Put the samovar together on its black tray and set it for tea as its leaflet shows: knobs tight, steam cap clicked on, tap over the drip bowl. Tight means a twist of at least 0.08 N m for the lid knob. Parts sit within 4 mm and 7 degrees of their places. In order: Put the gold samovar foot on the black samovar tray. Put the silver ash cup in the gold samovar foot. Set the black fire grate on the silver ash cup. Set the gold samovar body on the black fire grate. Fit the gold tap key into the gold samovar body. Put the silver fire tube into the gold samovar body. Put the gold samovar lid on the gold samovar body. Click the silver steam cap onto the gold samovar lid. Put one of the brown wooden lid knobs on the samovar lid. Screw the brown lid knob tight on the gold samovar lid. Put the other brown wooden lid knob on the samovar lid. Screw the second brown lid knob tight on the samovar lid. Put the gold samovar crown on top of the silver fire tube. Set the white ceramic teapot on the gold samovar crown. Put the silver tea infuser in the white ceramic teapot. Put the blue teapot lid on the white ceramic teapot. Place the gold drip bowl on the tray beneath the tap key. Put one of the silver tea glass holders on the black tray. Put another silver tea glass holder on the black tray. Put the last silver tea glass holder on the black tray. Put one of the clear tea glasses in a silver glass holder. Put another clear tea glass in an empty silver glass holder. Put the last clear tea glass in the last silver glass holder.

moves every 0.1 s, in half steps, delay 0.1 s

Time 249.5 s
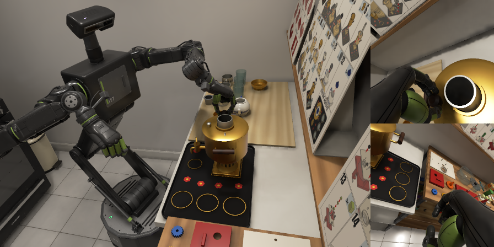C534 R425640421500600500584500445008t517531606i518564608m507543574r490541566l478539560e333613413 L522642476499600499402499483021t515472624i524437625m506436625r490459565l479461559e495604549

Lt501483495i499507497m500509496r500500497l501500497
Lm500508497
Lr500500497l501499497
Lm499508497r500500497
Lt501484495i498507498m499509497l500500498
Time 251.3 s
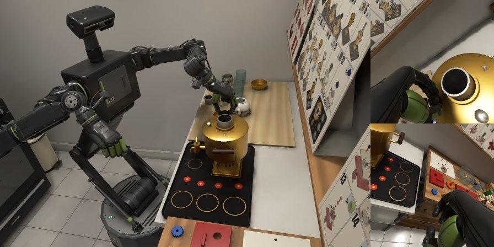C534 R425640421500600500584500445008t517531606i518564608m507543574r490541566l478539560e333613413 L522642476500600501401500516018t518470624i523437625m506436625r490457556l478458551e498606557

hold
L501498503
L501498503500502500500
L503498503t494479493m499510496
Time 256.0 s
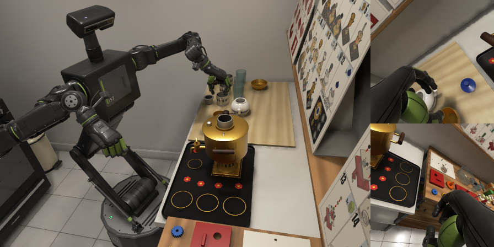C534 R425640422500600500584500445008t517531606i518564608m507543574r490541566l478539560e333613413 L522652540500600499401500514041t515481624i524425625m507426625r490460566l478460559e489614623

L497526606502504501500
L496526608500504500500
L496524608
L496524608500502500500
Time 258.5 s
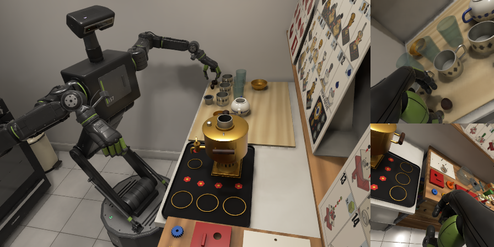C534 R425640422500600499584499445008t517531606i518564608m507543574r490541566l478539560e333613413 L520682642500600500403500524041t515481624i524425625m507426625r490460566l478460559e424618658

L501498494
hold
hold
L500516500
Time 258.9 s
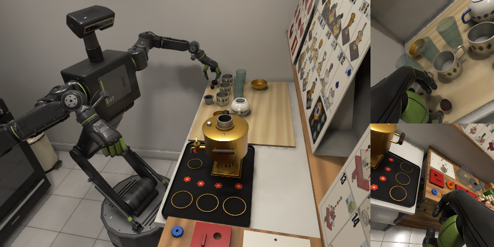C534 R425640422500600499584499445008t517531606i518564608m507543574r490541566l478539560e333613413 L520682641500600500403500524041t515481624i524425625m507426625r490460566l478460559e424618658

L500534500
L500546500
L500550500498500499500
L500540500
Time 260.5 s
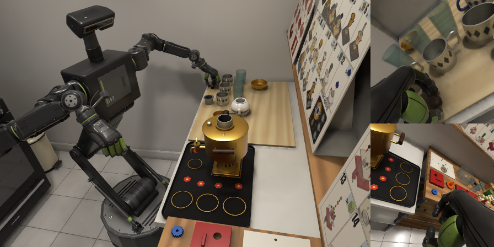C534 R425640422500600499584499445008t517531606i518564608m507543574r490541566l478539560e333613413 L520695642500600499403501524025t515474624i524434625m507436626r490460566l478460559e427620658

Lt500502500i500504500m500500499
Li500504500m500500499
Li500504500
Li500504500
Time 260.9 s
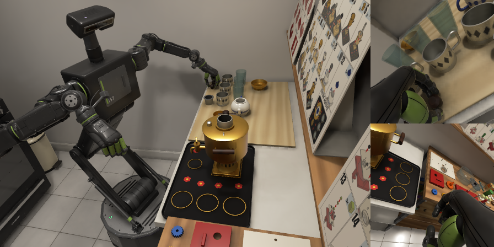C534 R425640422500600499584499445008t517531606i518564608m507543574r490541566l478539560e333613413 L520695642500600499403500524024t515476624i524439625m507437625r490460566l478460559e427620658

Li500505500
Li500505500
Lt500496500i500501500m500501500
Lt500490499i499502499m499503499r500499498l501500498
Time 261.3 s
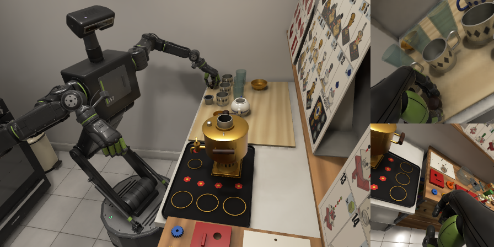C534 R425640422500600499584499445008t517531606i518564608m507543574r490541566l478539560e333613413 L520695642500600499403500524023t515477624i524442626m507437625r490460566l478460559e427620658

Lr500500497
Li499503498r500500497l501499497
Lt501493498i499505498m500505498r500500497
Lt501491498r500500497l500500498
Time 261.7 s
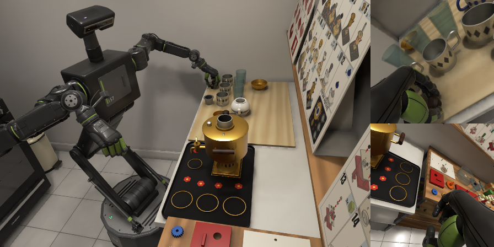C534 R425640422500600499584499445008t517531606i518564608m507543574r490541566l478539560e333613413 L520695642500600499403500524019t515474624i523442625m506437625r490460562l479460556e427620658

Li499505498r500500497l500500498
L501494498t501488497i499507498m500507498r500500497l500500498
L501476498l500499498e491502500
L501454498t501487497r500499497l500499498
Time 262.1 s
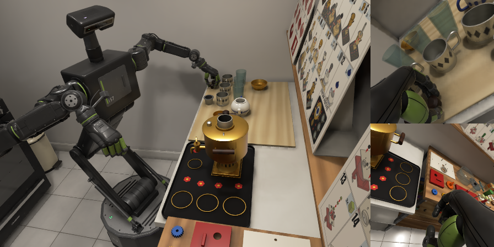C534 R425640422500600499584499445008t517531606i518564608m507543574r490541566l478539560e333613413 L520695642500600499403500524019t515474624i523442625m506438625r490460559l479460554e427620658

L501426498500498500500l500499498
L499404497t501486497l500499498
L501392498502498501500t501485496m500507497r499499499
L502390496502496501500t501483495i499508497m500508496e489486500
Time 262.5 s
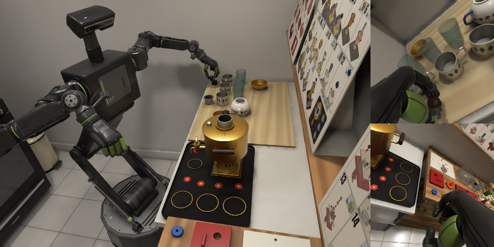C534 R425640422500600499584499445008t517531606i518564608m507543574r490541566l478539560e334613413 L520675642501600499403501523018t515473624i524443625m506438625r490459557l478458551e423616658

L501390494r499498499
L502392490500496500500
L502398470t501484496m499509497
L502408446499496502500
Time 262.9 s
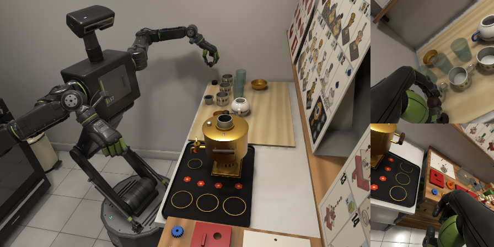C534 R425640422500600499584499445008t517531606i518564608m507543574r490541566l478539560e333613413 L520652639501600500402501520017t515473624i524444625m506438625r490457556l478458551e423612658

L500432421
L499458403500496500500
L499476394e539490496
L501484389500498500500e553498495
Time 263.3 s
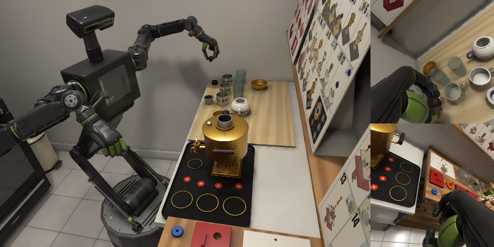C534 R425640422500600499584499445008t517531606i518564608m507543574r490541566l478539560e334613413 L520641620501600500402501517017t515473624i524444625m506438625r489457556l478458551e429608658

L501488389500496500500e565502492
L500488391
L500488391499496502500
L499488388
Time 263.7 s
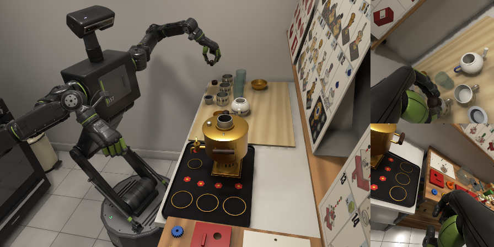C534 R425640422500600499584499445008t517531606i518564608m507543574r490541566l478539560e334613413 L520639596500600500401500515017t515473624i524444625m506438625r489457556l478458551e445608655

L499488388500498500500
L499488390500496500500
L499488390500496500500
L500486391
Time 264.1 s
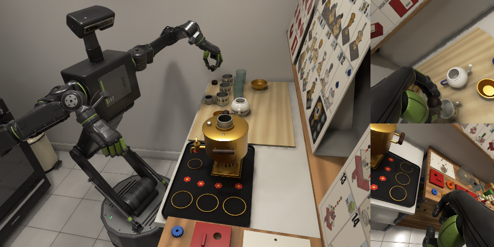C534 R425640422500600499584499445008t517531606i518564608m507543574r490541566l478539560e334613413 L519636572500600499401500512017t515473624i524444625m506438625r489457556l478458551e469614643

L500486391500498500500
L500486391500496500500e599520391
L499488390500496500500e583500388
L497488389e568480392
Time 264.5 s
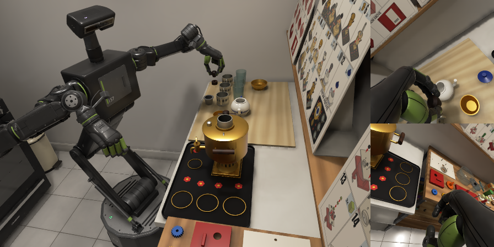C534 R425640422500600499584500445008t517531606i518564608m507543574r490541566l478539560e334613413 L519634549499600499401499510017t515473624i524444625m506438625r489457556l478458551e490618621

Re499500502 L496488391501498498500e551462400
L497486394501496498500e538448405
L497486394500496500500e527438405
L497486394e517438407
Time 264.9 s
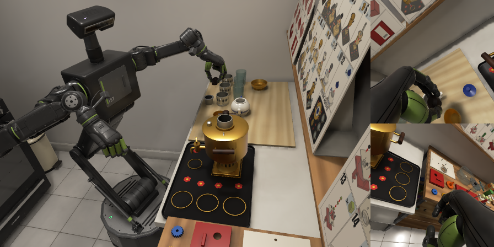C534 R425640422500600500584500445008t517531606i518564608m507543574r490541566l478539560e333613413 L519631525499600500400499508017t515473624i524444625m506438625r489457556l478458551e499608599

L498486392498498499500e507434405
L497488394498496499500i498506498m500510496e501444400
L497486394498496499500e497464394
L497486394498496499500e491478391
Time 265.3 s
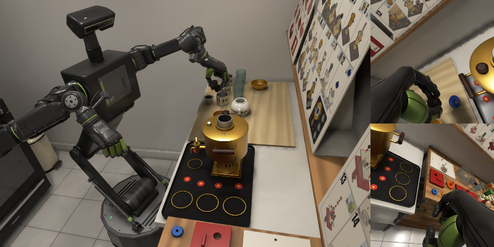C534 R425640421500600500584500445008t517531606i518564608m507543574r490541566l478539560e333612413 L519629501499600500400499505017t515473624i524443625m506438625r489457556l478458551e500596577

L499488394
L499488394498498499500
L498488396498498499500
L499488394498496499500
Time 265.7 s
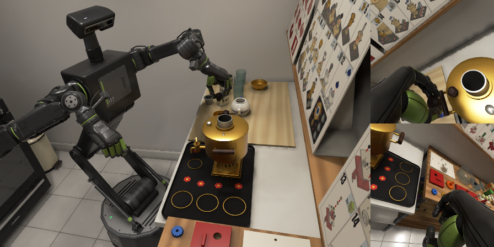C534 R425640421500600500584500445008t517531606i518564608m507543574r490541566l478539560e333613413 L518627480499600500400499503017t515473624i524443625m506438625r489457556l478458551e497594560

L499490394
L498494396498498499500
L498510407499498497500
L500526421499498497500
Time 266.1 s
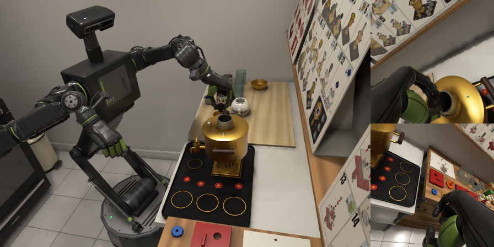C534 R425640421500600500584500445008t517531606i518564608m507543574r490541566l478539560e333613413 L518626455499600500400499500017t515473624i524443625m506438625r489457556l478458551e481594530

L502540442498498499500
L500550470498498499500
L501544492
L502522501
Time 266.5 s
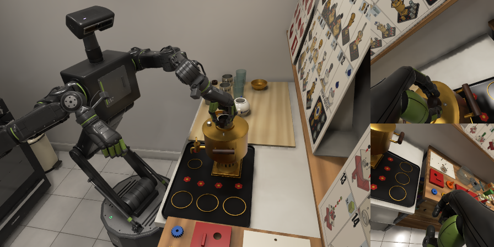C534 R425640421500600500584500445008t517531606i518564608m507543574r490541566l478539560e334613413 L518635446500600500400500499017t515473624i524443625m506438625r489457556l478458551e474600520

hold
hold
hold
hold
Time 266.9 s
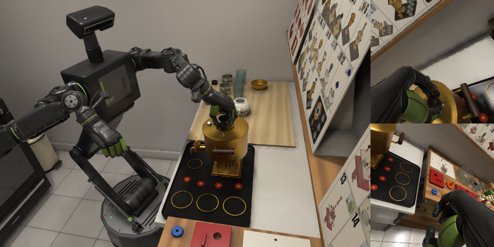C534 R425640421500600500584500445008t517531606i518564608m507543574r490541566l478539560e334613413 L518636446500600500400500499017t515473624i524443625m506438625r489457556l478458551e474600520

hold
L499498508
L498498510
hold
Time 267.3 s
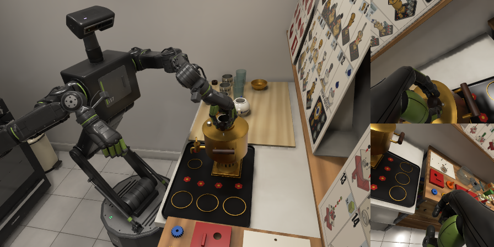C534 R425640421500600500584500445008t517531606i518564608m507543574r490541566l478539560e334613413 L518636446500600500400500499017t515473624i524443625m506438625r489457556l478458551e475600521

L499498506
hold
hold
L498500504
L499502502501498503500
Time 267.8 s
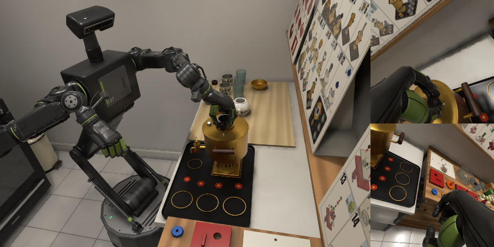C534 R425640421500600500584500445008t517531606i518564608m507543574r490541566l478539560e334613413 L518636447500600500400500499017t515473624i524443625m506438625r489457556l478458551e475601521

L500506500
L499508497500498504500
L501508498
L500506500
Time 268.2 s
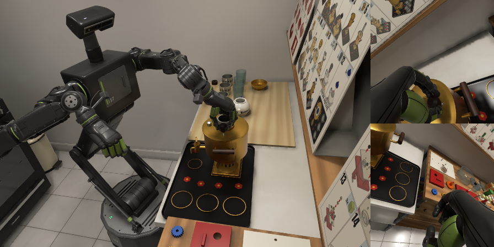C534 R425640421500600500584500445008t517531606i518564608m507543574r490541566l478539560e334613413 L518638446497600500400497497017t515473624i524443625m506438625r489457556l478458551e473601519

L500504504
L501504507
L501504507
L501502507
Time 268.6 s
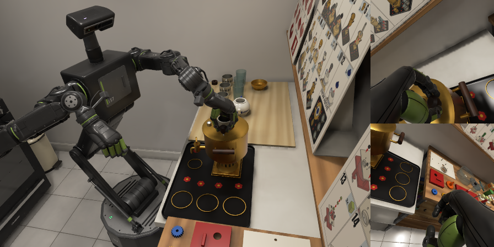C534 R425640421500600500584500445008t517531606i518564608m507543574r490541566l478539560e334613413 L519640446497600500400497497017t515473624i524443625m506438625r489457556l478458551e473602519

L500502504
L498504504
L497506503t500484495i498506498m500511495
L498508504
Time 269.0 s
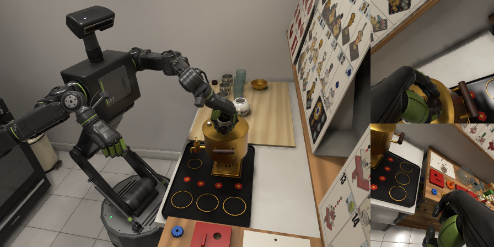C534 R425640421500600500584500445008t517531606i518564608m507543574r490541566l478539560e334613413 L519641446497600500400497497017t515473624i524443625m506438625r489457556l478458551e473603519

L498506504
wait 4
Lt500491498i500502499m499505498
Lt500501500i500501500m500501500
Lt500502500i500498500m500498500
Lt500504500i500496500m501496500
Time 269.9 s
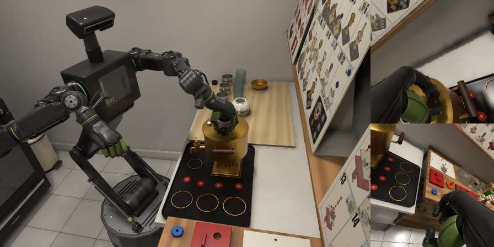C534 R425640421500600500584500445008t517531606i518564608m507543574r490541566l478539560e334613413 L519642446497600500400497497020t515475624i524443625m507438625r489457556l478458551e474604519

Lt500505500i500488500m500494500r500501502l500501501
Lt500503500i500487500m500494500r501503503l501502505
Lt500499500i500492500m499497500r500501505l500501503
Lt500497500i500498500r500501503l501501505
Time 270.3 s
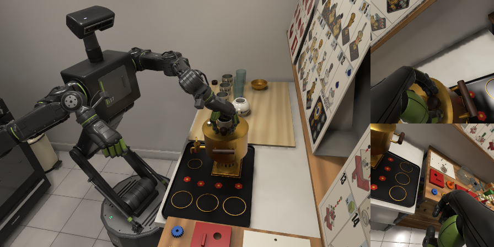C534 R425640421500600500584500445008t517531606i518564608m507543574r490541566l478539560e334613413 L519642446497600500400497497033t515479624i524431625m507431625r490459558l478460554e474604519

L498498505t500501500i500498500m500497500r500500502l501501504e500492504
L495498511t500502500r500500502
L494498513t500502500r500500502l500501502
Lr500500502
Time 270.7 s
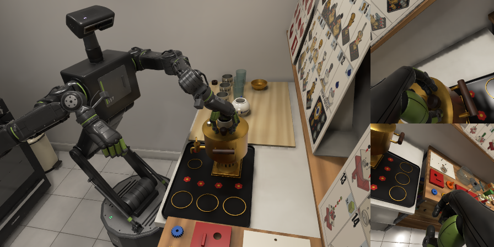C534 R425640421500600500584500445008t517531606i518564608m507543574r490541566l478539560e333612413 L518642447497600500400497497036t515479624i524428625m507428625r490459562l479461558e476602521

Lr500500502l500500501
Lr500500502
Lr500500502
L498494504t500497500m500501500
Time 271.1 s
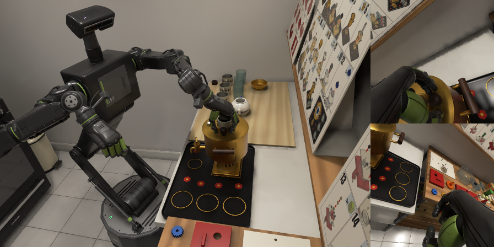C534 R425640421500600500584500445008t517531606i518564608m507543574r490541566l478539560e333612413 L518642447497600500400497497036t515479624i524428625m507428625r490459564l478461559e476602521

L499492502t501493499i500503500m500503500r500500499l501500498
L499492502t500490500i500510500m500510500r500500501l501500500
Lt500498500i500501500m500501500r500500501
Lt500495499i500502499m499502499r500500499l500500499
